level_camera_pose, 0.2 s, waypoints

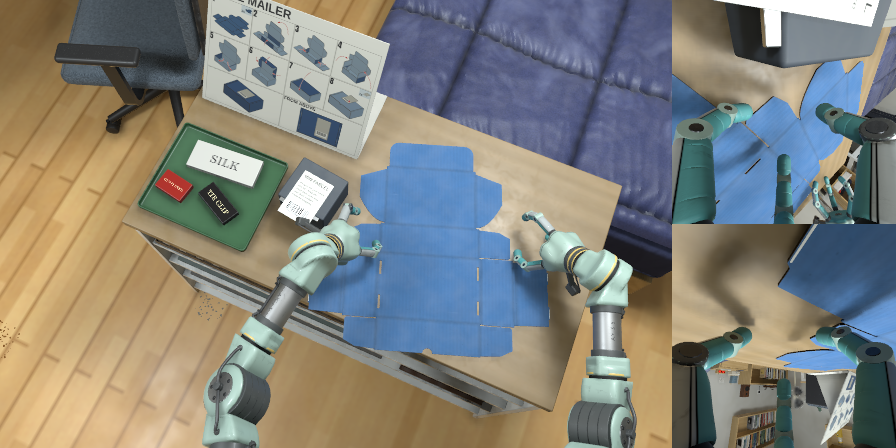R 436 1279 426, -28 77 58, -95 -32 -4, 78, tips 0 -47 146, 41 23 146, -41 23 146. L 44 1267 431, 38 80 47, -5 -49 87, 77, tips 0 47 147, 40 -23 147, -40 -23 147. Base. Camera 2052, 0 94 34, 100 0 0
R609820357472577558405468496078t500500500i500500500m500500500 L511817358538580547495451587077t500500500i500500500m500500500 B500500500

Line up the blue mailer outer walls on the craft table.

R609821357472577558405468496078t500500501i500500501m500500501 L511818358
